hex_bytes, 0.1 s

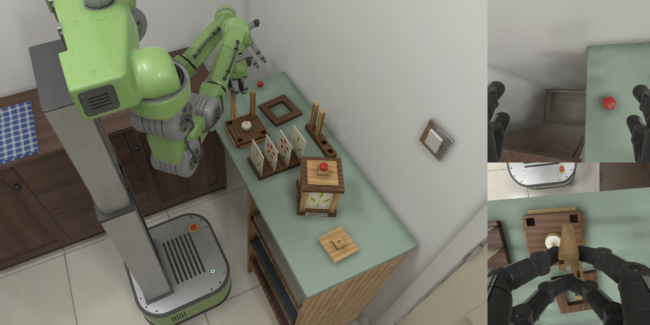R -30 990 1079, 0 100 0, -36 0 93, 10, tips 18 -13 145, 18 13 145, -18 3 146, -18 -5 145. L 29 1020 1363, 39 82 41, 43 23 -87, 126, tips 18 74 147, 18 -74 147, -18 -74 147, -18 74 147. Base. Camera 1188, -1 80 60, 100 1 0

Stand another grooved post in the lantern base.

81B8198648018027E8FFF800800800800800800800800800800800800800800800800800800000800800800800800800800800800800800800800800800
